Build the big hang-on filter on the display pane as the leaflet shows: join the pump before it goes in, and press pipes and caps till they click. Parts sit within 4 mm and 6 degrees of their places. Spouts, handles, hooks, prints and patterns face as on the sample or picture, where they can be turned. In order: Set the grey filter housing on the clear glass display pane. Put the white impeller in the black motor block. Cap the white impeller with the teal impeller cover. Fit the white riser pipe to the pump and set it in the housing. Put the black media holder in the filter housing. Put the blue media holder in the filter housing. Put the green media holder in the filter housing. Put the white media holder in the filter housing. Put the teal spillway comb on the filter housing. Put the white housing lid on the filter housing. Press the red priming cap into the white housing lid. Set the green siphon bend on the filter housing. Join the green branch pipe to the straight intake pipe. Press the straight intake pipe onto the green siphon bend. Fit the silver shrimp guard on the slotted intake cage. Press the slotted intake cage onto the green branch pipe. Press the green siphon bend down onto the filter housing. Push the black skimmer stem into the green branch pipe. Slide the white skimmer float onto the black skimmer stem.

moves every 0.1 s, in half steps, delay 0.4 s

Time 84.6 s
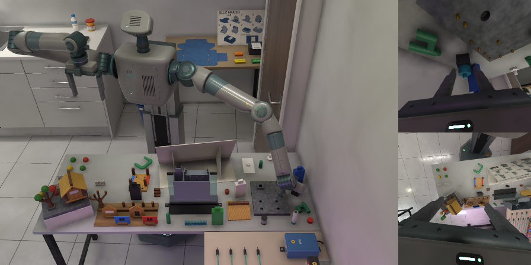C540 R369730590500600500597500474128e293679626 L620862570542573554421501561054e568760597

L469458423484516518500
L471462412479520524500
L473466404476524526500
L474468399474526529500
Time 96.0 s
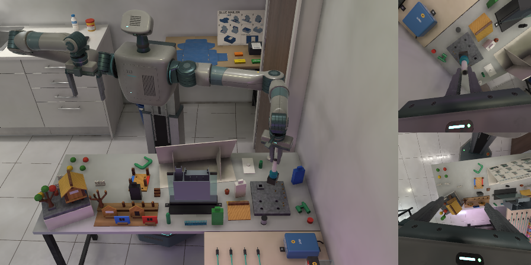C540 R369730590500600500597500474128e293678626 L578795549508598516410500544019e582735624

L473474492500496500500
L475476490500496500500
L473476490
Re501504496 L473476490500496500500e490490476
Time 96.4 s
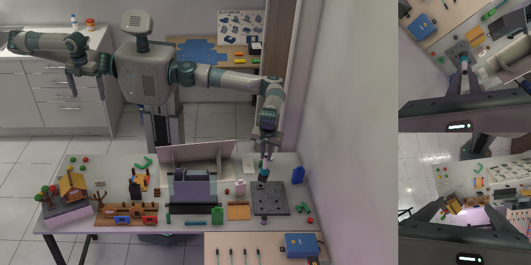C540 R369730590500600500597500474128e293678626 L567785544507598517408500539019e579736615

L471474491e489484478
Re503502495 L469470489500496500500e488474476
L461462485500494500500e483464473
L457458484500492500500e482462469
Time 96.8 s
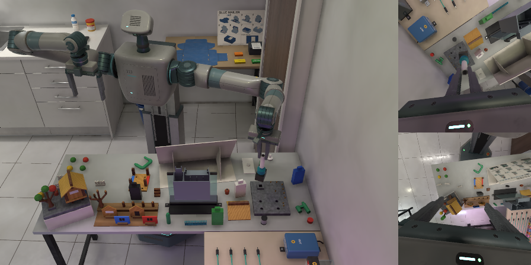C540 R369730590500600500597500474128e293678626 L563782542507598517407500537019e578736611

L454454480e482464467
L450452479498492499500e479462466
L434440473500490498500e471450456
L414426467500488500500e459436442
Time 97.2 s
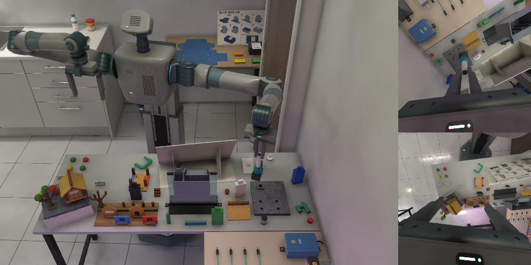C540 R369730590500600500597500474128e293679626 L558778539506598517406500535019e576733608

L395422466500486500500e452432436
L380430473500484500500e450440438
L369450486500484500500e451452442
L360468501500484500500e455462449
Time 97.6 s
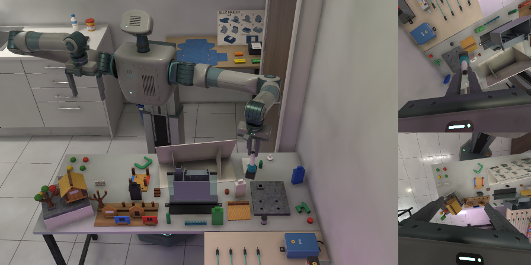C540 R369730590500600500597500474128e293678626 L548769534506598517405500530019e572724600

L355484512500484500500e455468451
L352492519500484500500e453470450
L348496520500484500500e449470449
L347496521500484502500e444470446
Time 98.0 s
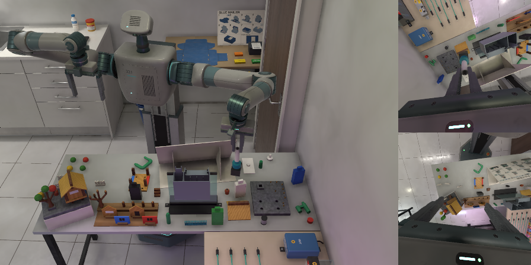C540 R369730590500600500597500474128e293679626 L528760531504598518402501522019e564716591

L347496521500484502500e437468443
L347498523500484502500e433466444
L351500522500486500500
L359504522500486500500
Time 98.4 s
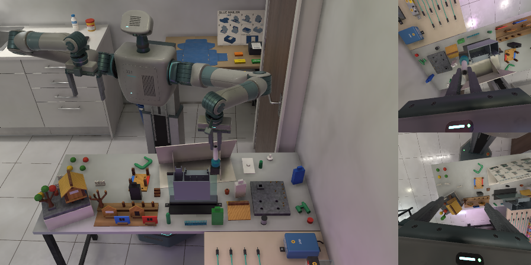C540 R369730590500600500597500474128e293678626 L508759533504598518401501514019e559712586

L381518518500488502500
L407532514500490502500
L439548511
L466556506
